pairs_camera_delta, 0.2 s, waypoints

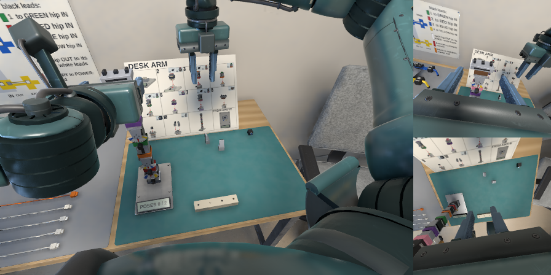R -9 -156 492, 0 71 70, 97 -18 18, 36. L -166 -91 338, -18 -49 85, 98 -13 13, 80. Base. Head -30 45. Camera 560, 0 -71 -71

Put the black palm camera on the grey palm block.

R: position x=+75 y=+23 z=+89 rotation rx=-0.3 ry=+2.7 rz=+1.6 | L: position x=+0 y=+0 z=+0 rotation rx=-0.1 ry=-0.1 rz=+0.0 | base forward=+0 left=+0 turn_left=+0.0 | head pan=+0.1 tilt=+0.0
